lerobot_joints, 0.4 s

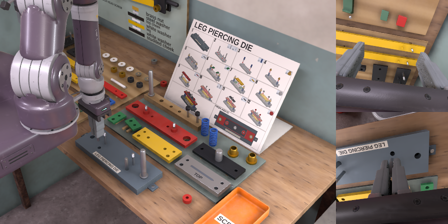R joints -32 28 49 109 2 -5 31, 264 -59 80, -1 -1 -100, 1 100 -1, 9. L joints 43 45 19 79 0 37 -43, 398 504 163, 0 0 -100, 0 100 0, 94. Torso joints 817. Base. Camera -303 -929 934, 56 56 -61, 71 -71 0
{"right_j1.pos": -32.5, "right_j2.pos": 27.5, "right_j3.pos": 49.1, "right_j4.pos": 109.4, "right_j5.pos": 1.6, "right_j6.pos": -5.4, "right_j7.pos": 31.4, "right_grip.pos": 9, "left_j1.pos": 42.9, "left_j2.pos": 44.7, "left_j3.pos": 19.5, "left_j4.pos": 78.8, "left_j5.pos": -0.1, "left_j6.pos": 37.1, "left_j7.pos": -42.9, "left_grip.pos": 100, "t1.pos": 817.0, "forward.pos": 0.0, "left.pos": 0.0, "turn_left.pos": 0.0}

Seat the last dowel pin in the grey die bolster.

{"right_j1.pos": -32.7, "right_j2.pos": 30.8, "right_j3.pos": 48.5, "right_j4.pos": 108.8, "right_j5.pos": 0.3, "right_j6.pos": -7.8, "right_j7.pos": 32.9, "right_grip.pos": 0, "left_j1.pos": 42.9, "left_j2.pos": 44.4, "left_j3.pos": 19.4, "left_j4.pos": 79.0, "left_j5.pos": 0.0, "left_j6.pos": 37.3, "left_j7.pos": -42.9, "left_grip.pos": 100, "t1.pos": 814.3, "forward.pos": 0.0, "left.pos": 0.1, "turn_left.pos": 0.0}
